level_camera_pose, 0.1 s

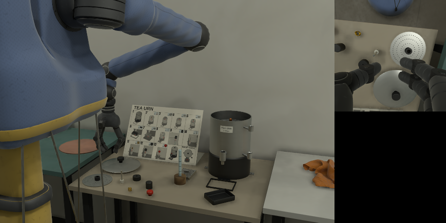R -272 608 1644, 0 100 0, -95 0 32, 35, tips 0 -29 177, 15 28 178, -15 28 178. Base. Camera 779, 0 26 97, 100 1 0
R432652661500600500405500532035t500500500i500500500m500500500 B500500500

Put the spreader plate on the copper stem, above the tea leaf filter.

R421659661499600500405499531035t500499500i500501500
